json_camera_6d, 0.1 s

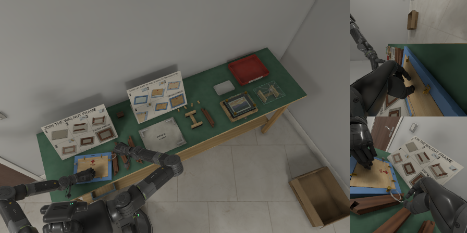R -400 256 1709, -35 36 86, -83 -55 -11, 0, tips 15 36 124, 16 57 125, 6 43 74, -10 40 65, -21 39 59. L -579 383 1686, 1 -23 97, -100 -4 0, 7, tips 15 -31 124, 15 -63 125, 6 -44 75, -10 -40 66, -21 -39 59. Base. Camera 1709, 1 -46 -89
{"right": {"position": [-0.400, 0.256, 1.709], "rotation": [-0.437, 0.754, -0.490, -0.827, -0.551, -0.109], "gripper": 0.000, "thumb": [0.015, 0.036, 0.124], "index": [0.016, 0.057, 0.125], "middle": [0.006, 0.043, 0.074], "ring": [-0.010, 0.040, 0.065], "little": [-0.021, 0.039, 0.059]}, "left": {"position": [-0.579, 0.383, 1.686], "rotation": [-0.035, 0.972, 0.232, -0.999, -0.036, 0.000], "gripper": 0.007, "thumb": [0.015, -0.031, 0.124], "index": [0.015, -0.063, 0.125], "middle": [0.006, -0.044, 0.075], "ring": [-0.010, -0.040, 0.066], "little": [-0.021, -0.039, 0.059]}, "base": [0.000, 0.000, 0.000]}

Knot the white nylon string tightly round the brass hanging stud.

{"right": {"position": [-0.398, 0.255, 1.712], "rotation": [-0.485, 0.740, -0.466, -0.807, -0.584, -0.088], "gripper": 0.000, "thumb": [0.015, 0.040, 0.123], "index": [0.016, 0.053, 0.124], "middle": [0.006, 0.043, 0.073], "ring": [-0.010, 0.040, 0.064], "little": [-0.021, 0.039, 0.059]}, "left": {"position": [-0.580, 0.388, 1.693], "rotation": [-0.035, 0.975, 0.219, -0.999, -0.036, 0.000], "gripper": 0.008, "thumb": [0.021, -0.032, 0.124], "index": [0.015, -0.067, 0.126], "middle": [0.006, -0.044, 0.074], "ring": [-0.010, -0.040, 0.065], "little": [-0.021, -0.039, 0.059]}, "base": [0.000, 0.000, 0.000]}
